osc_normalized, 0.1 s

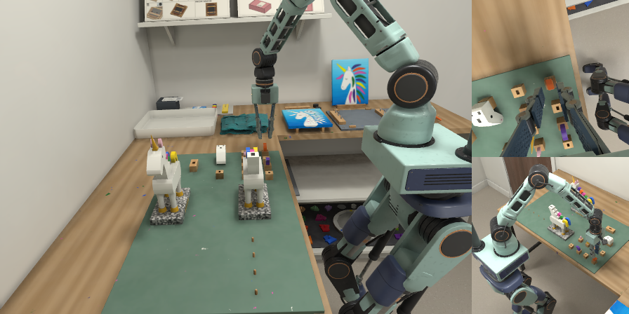R 382 -342 106, 0 0 -100, -100 -1 0, 25. Base. Camera 453 825 547, 3 -91 -42, -100 -2 -4

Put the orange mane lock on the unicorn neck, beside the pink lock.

[0.001, -0.003, -0.066, 0.000, 0.000, 0.000, 0.63, 0.000, 0.000, 0.000]
